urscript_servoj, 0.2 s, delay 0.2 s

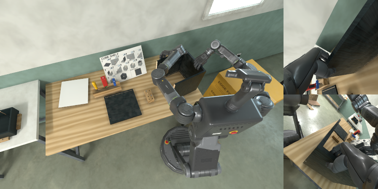R joints 77 22 -67 62 106 -92 -75, 510 -76 1025, -1 0 -100, -44 90 0, 13, tips 16 32 124, 22 61 125, 3 60 126, -13 58 122, -27 57 109. L joints 81 21 -78 68 36 -92 53, 631 212 1023, -11 36 -93, -95 -30 0, 14, tips 16 -31 125, 21 -60 125, 5 -59 125, -12 -58 122, -28 -57 109. Torso joints 359. Base. Camera -306 489 2033, 51 -3 -86, -9 -100 -2
servoj([1.3411, 0.3769, -1.1617, 1.0907, 1.8569, -1.6039, -1.3167]) # right
rq_move(220) # right
set_thumb([0.016, 0.032, 0.124]) # right
set_index([0.022, 0.061, 0.125]) # right
set_middle([0.003, 0.060, 0.126]) # right
set_ring([-0.013, 0.058, 0.122]) # right
set_little([-0.027, 0.057, 0.109]) # right
servoj([1.4093, 0.3740, -1.3657, 1.1879, 0.6320, -1.6138, 0.9178]) # left
rq_move(219) # left
set_thumb([0.016, -0.031, 0.125]) # left
set_index([0.021, -0.060, 0.125]) # left
set_middle([0.005, -0.059, 0.125]) # left
set_ring([-0.012, -0.058, 0.122]) # left
set_little([-0.028, -0.057, 0.109]) # left
set_torso([0.359])
set_base([0.000, 0.000, 0.0000])

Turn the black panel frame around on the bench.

servoj([1.3412, 0.3773, -1.1614, 1.0900, 1.8561, -1.6024, -1.3151]) # right
rq_move(153) # right
set_thumb([0.015, 0.020, 0.125]) # right
set_index([0.021, 0.078, 0.125]) # right
set_middle([0.004, 0.075, 0.126]) # right
set_ring([-0.013, 0.074, 0.121]) # right
set_little([-0.028, 0.071, 0.110]) # right
servoj([1.4089, 0.3723, -1.3668, 1.1859, 0.6314, -1.6127, 0.9181]) # left
rq_move(154) # left
set_thumb([0.015, -0.017, 0.124]) # left
set_index([0.021, -0.074, 0.125]) # left
set_middle([0.005, -0.074, 0.125]) # left
set_ring([-0.012, -0.071, 0.122]) # left
set_little([-0.028, -0.071, 0.109]) # left
set_base([0.000, 0.000, -0.0002])
